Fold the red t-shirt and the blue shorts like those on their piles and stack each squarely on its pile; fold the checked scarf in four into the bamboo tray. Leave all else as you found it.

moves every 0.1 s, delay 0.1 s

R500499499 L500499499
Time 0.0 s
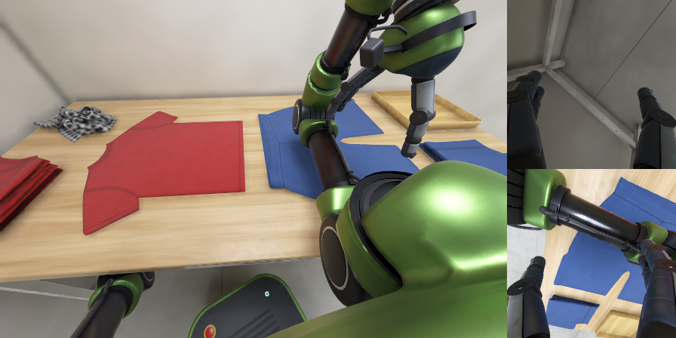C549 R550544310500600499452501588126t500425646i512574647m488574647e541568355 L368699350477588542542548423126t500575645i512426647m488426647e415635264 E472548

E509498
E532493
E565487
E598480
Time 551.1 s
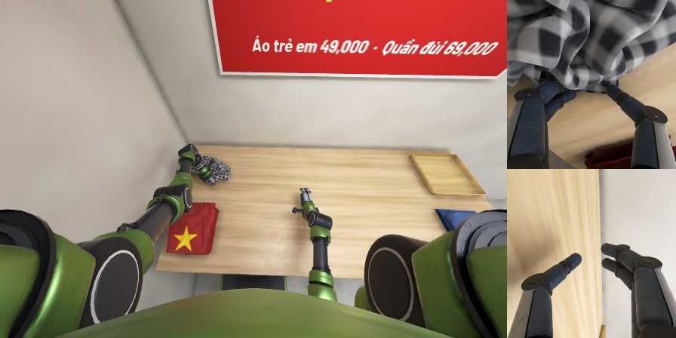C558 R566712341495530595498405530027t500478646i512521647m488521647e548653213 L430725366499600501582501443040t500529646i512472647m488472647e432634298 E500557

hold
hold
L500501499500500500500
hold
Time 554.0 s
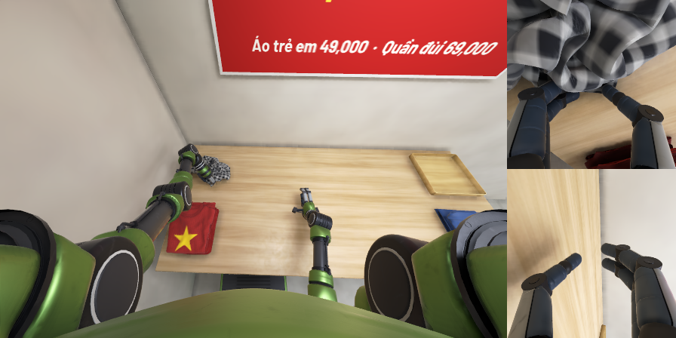C558 R566712341495530595498405530027t500478646i512521647m488521647e548653213 L430726366500600501582501443030t500523645i512476646m488476646e432633299 E500557

Lt500484495i500514497m500513497
L501502497t500473488i500523492m500523492
Lt500471486i500524491m500524491
Lt500480490i500518493m500518493
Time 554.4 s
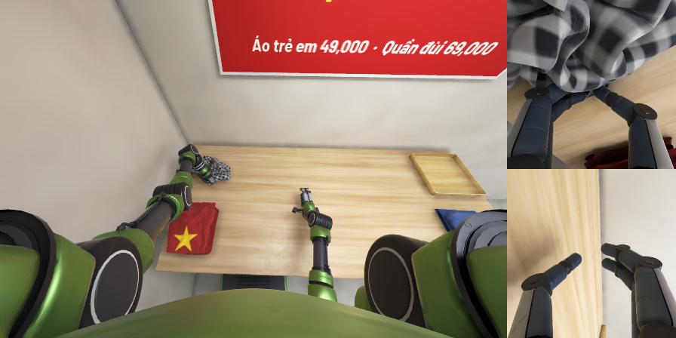C558 R566712341495530595498405530027t500478646i512521647m488521647e548653213 L430726366500600500582500443000t500506638i512490642m488490642e432633299 E500557

L500500499t500492498i500509498m500509498
Lt500497501i500504500m500504501
L500501499t500502503i500501501m500501502
L500502499t500503503i500499501m500499501
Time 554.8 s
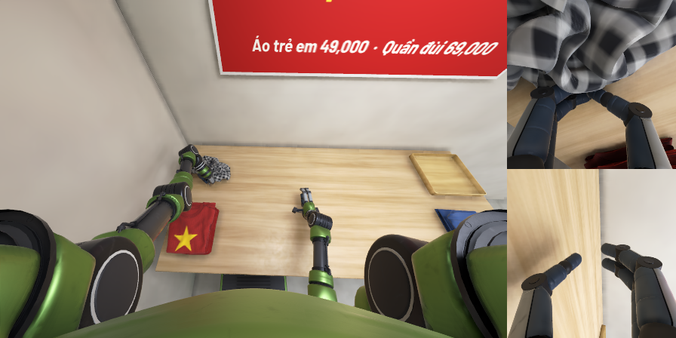C558 R566712341495530595498405530027t500478646i512521647m488521647e548653213 L430726366500600500582501443000t500504639i512492643m488492643e432633299 E500557

Lt500504503i500499501m500498501
Lt500504503i500498502m500497502
L500502498t500505503i500497502m500496502
Li500496502
Lt500507503i500495502m500495502
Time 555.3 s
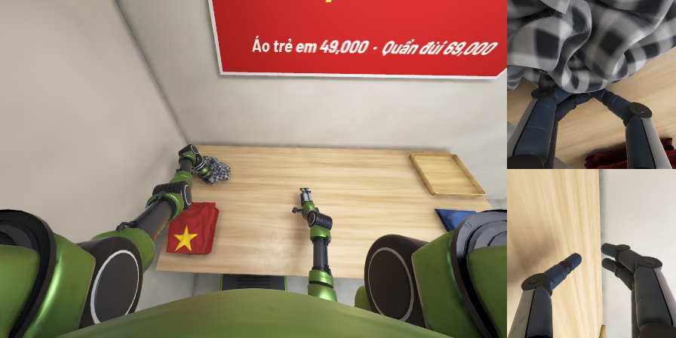C558 R566712341495530595498405530027t500478646i512521647m488521647e548653214 L430726366500600501582501443000t500507642i512492644m488492644e432633300 E500557

L501502497t500509503i500493502m500494502
Lt500509503i500493502m500493502
Lt500509503i500493502m500493502
Lt500509503i500494502m500494502
L500502497t500501501i500499501m500499501
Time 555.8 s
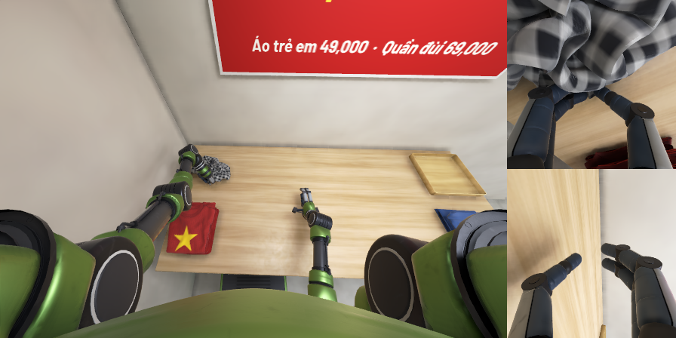C558 R566712341495530595498405530027t500478646i512521647m488521647e548653214 L430726366500600501582501443008t500512644i512487645m488487645e432633299 E500557

Lt500490496i500509497m500508497
Lt500479490i500517493m500517493
Lt500476486i500521491m500520491
Lt500480488i500517492m500517492
Li500517492m500516493
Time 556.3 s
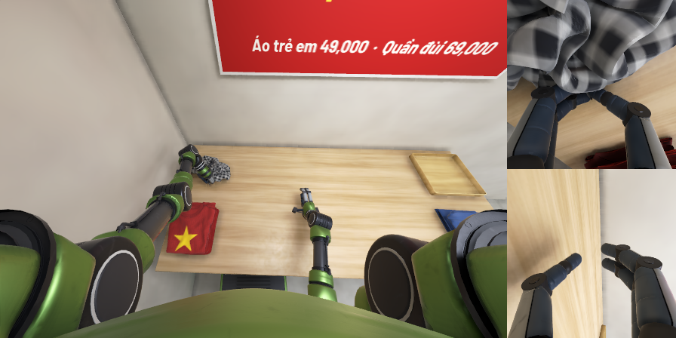C558 R566712341495530595498405530027t500478646i512521647m488521647e548653213 L430726366500600500582501443000t500504641i512493643m488493643e432633299 E500557

L501501498
hold
Lt500482489i500516493
L500502499t500483490i500515493m500514494
hold
Lt500483491i500514494m500513494
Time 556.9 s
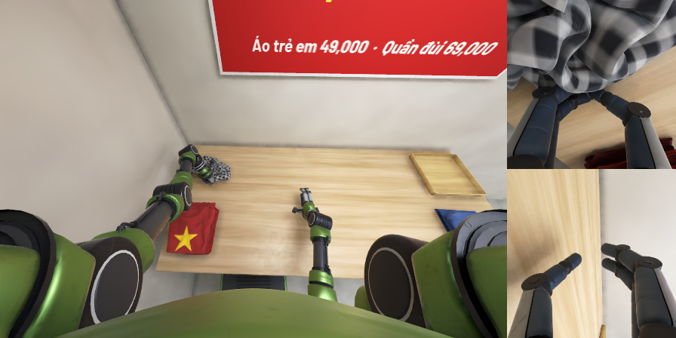C558 R566712341495530595498405530027t500478646i512521647m488521647e548653213 L430727366500600501582501443000t500504640i512494643m488494643e432633299 E500557

Lt500481489i500516493m500515493
L501501498t500480488i500517492
Lm500516492
hold
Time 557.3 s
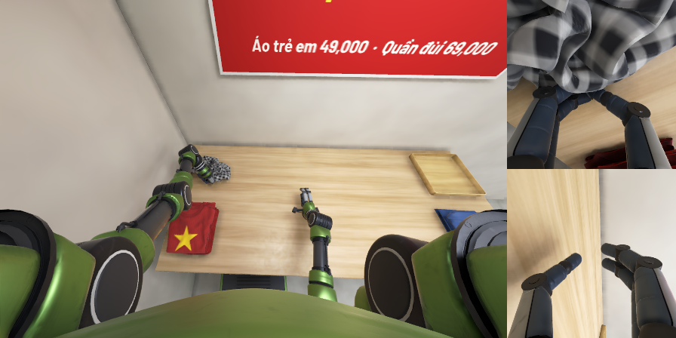C558 R566712341495530595498405530027t500478646i512521647m488521647e548653214 L430726366500600501582501443000t500504641i512494643m488494643e432633300 E500557

hold
L501502498
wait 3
L501496494502500500500
L501488488505500500500
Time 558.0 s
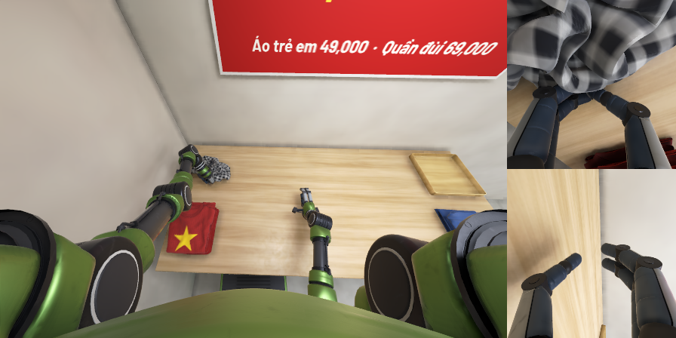C558 R566712341495530595498405530027t500478646i512521647m488521647e548653213 L430726366499600501582501443000t500504641i512494643m488494643e432633299 E500557

L502478484509501501500
L504469481514503502500
L509464482517505503500
L515462483520507503500
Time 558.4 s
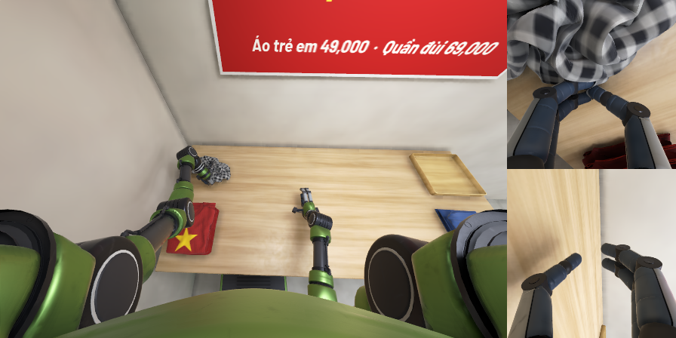C558 R566712340495530595498405530027t500478646i512521647m488521647e548653213 L431721362499600509582506443000t500504641i512494643m488495643e434643285 E500557

L519462487521509504500
L522462490522510504500
L522462493522511505500
L521461495521512505500
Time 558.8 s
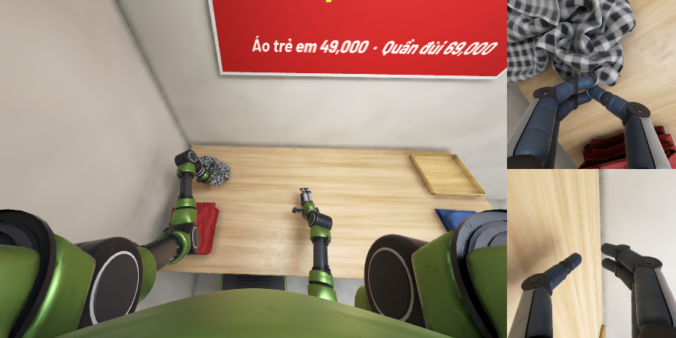C558 R566712341495530595498405530027t500478646i512521647m488521647e548653213 L436710359496595531576523439000t500504641i512494643m488494643e439652267 E500557

L520461496520512506500
L520460498519513507500
L520461499519513507500
L520461501519513507500
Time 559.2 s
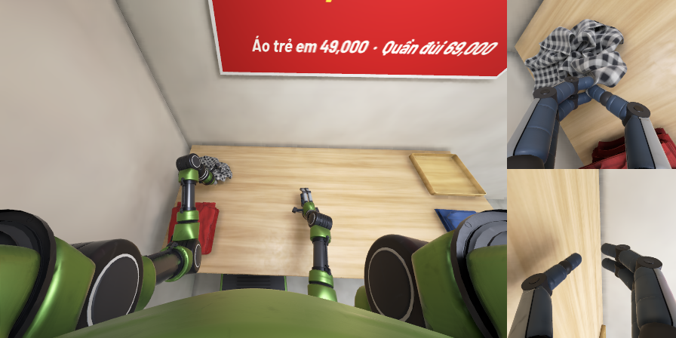C558 R566712341495530595498405530027t500478646i512521647m488521647e548653213 L442697358496586551566541437000t500504641i512494643m488494643e442655256 E500557

L519463502518512507500
L517466503516511506500
L513473502513509505500
L510480502510507503500
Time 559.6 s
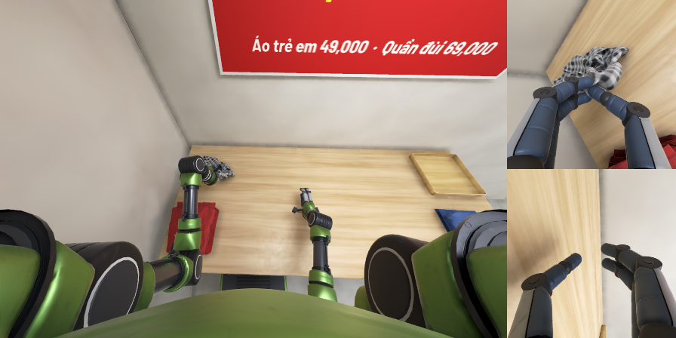C558 R566712341495530595498405530027t500478646i512521647m488521647e548653213 L448685360497574568553558439000t500504641i512494643m488494643e444656249 E500557

L506488501506504502500
hold
hold
hold
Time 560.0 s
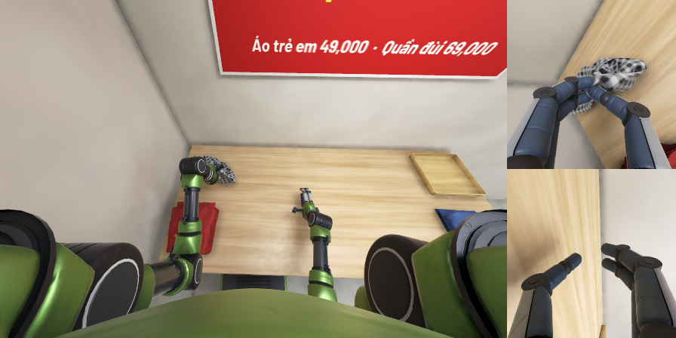C558 R566712341495530595498405530027t500478646i512521647m488521647e548653214 L451680361499568574548565441000t500504641i512494643m488494643e444656247 E500557

hold
L500499499
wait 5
L500492500503501501500
L500484502505502502500
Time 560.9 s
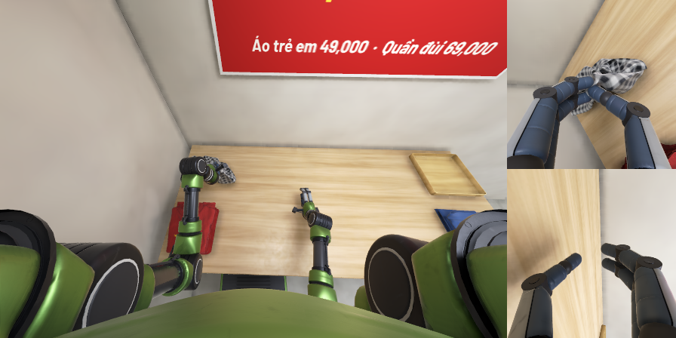C558 R566712341495530595498405530027t500478646i512521647m488521647e548653213 L451680361500567574548565441000t500504641i512494643m488494643e444656247 E500557

L501472505508504504500
L501463507510505505500
L502452509513507507500
L503445510515507507500
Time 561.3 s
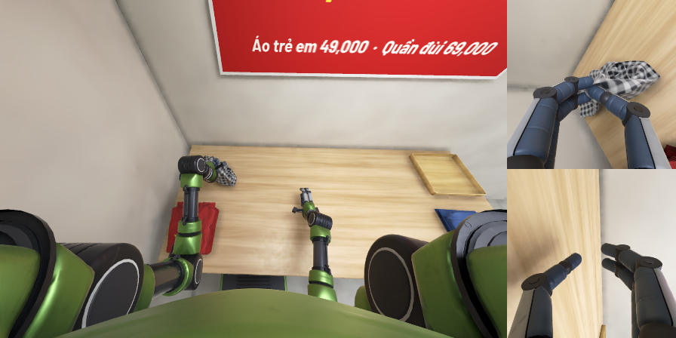C558 R566712341495530595498405530027t500478646i512521647m488521647e548653214 L451673362500562578543571444000t500504641i512494643m488494643e444656248 E500557

L504440510517508508500
L505438510518508508500
L506437510518509509500
L507437510518509509500
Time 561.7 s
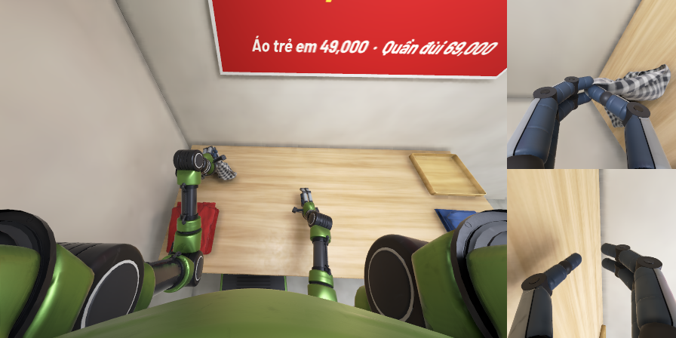C558 R566712341495530595498405530027t500478646i512521647m488521647e548653213 L452655366502548588532583454000t500504641i512494643m488494643e444656250 E500557

L507438509517508508500
L508438508516507507500
L509437508515506507500
L511437508515506507500
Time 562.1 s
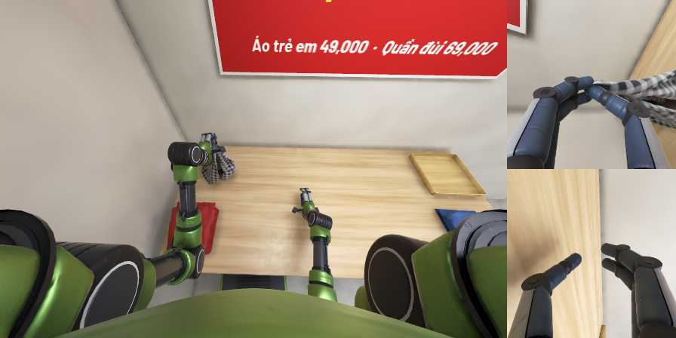C558 R566712341495530595498405530027t500478646i512521647m488521647e548653213 L455635370507531595521592468000t500504641i512494643m488494643e445655255 E500557

L513437507514506506500
L514437507514506506500
L516436506514505506500
L517437506514505506500
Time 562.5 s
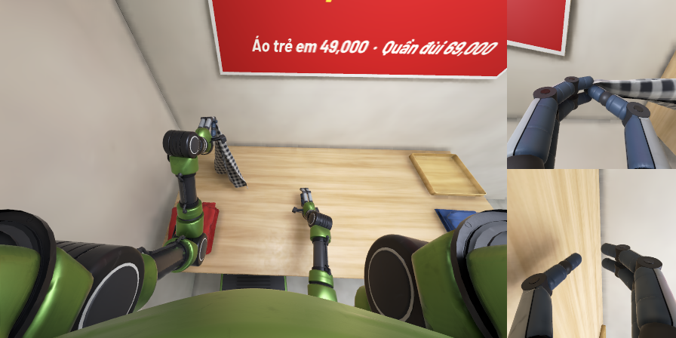C558 R566712341495530595498405530027t500478646i512521647m488521647e548653213 L458614373512517598512598481000t500504641i512494643m488494643e446653265 E500557

L519438506514505506500
L520440505514506506500
L522442504513506505500
L524443504512507503500
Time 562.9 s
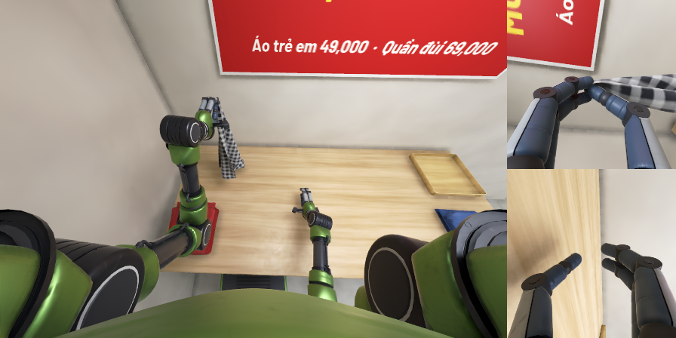C558 R566712341495530595498405530027t500478646i512521647m488521647e548653213 L464595375517503599504600496000t500504641i512494643m488494643e449649276 E500557

L526444503511508501500
L529445503509509499500
L532447503508510498500
L536448503507511497500
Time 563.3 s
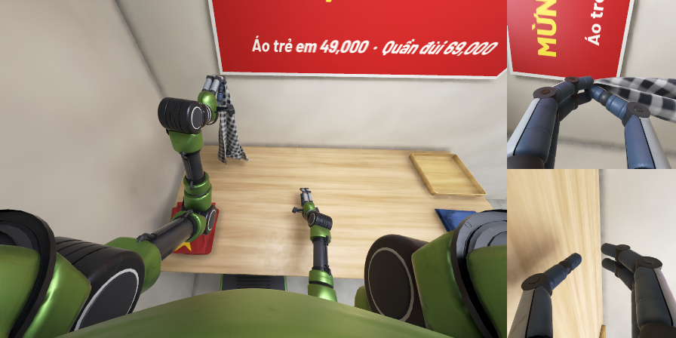C558 R566712341495530595498405530027t500478646i512521647m488521647e548653213 L473577377525492597502600508000t500504641i512494643m488494643e453642287 E500557

L539449502507511497500
L542450502508510497500
L541454501507510498500
L538460500506509498500
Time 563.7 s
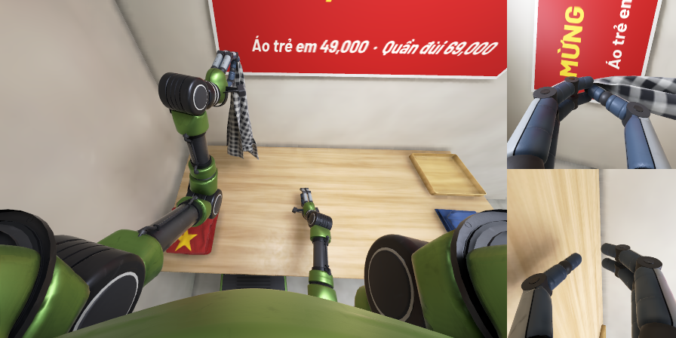C558 R566712341495530595498405530027t500478646i512521647m488521647e548653213 L485560378535484592506599515000t500504641i512494643m488494643e458634298 E500557

L531468500505507498500
L524476499504505499500
L514485499503503499500
L507492498
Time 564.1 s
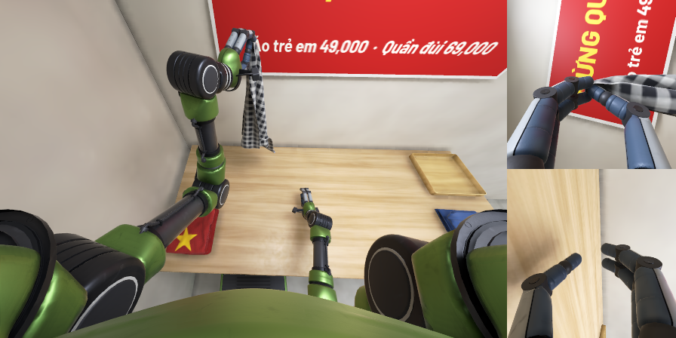C558 R566713341495530595498405530027t500478646i512521647m488521647e548653213 L496549379542478588509598520000t500504641i512494643m488494643e464627304 E500557

hold
hold
hold
hold
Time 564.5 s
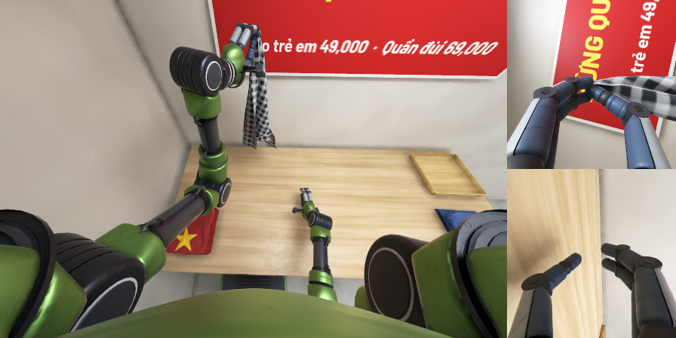C558 R566712341495530595498405530027t500478646i512521647m488521647e548653213 L498547379543477587510597521000t500504641i512494643m488494643e465626304 E500557

hold
L498499498
hold
L498500498
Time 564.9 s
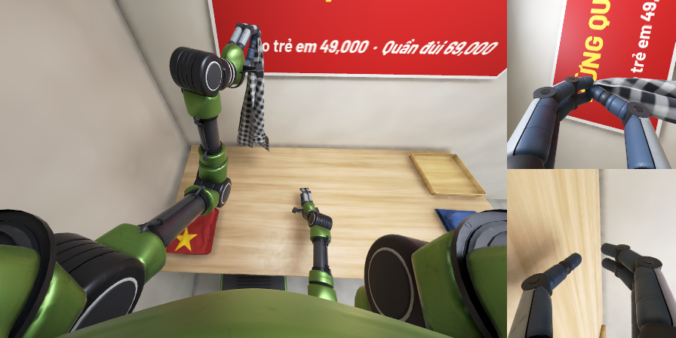C558 R566713341495530595498405530027t500478646i512521647m488521647e548653213 L498547379543477587510597521000t500504641i512494643m488494643e465626304 E500557

hold
hold
hold
hold
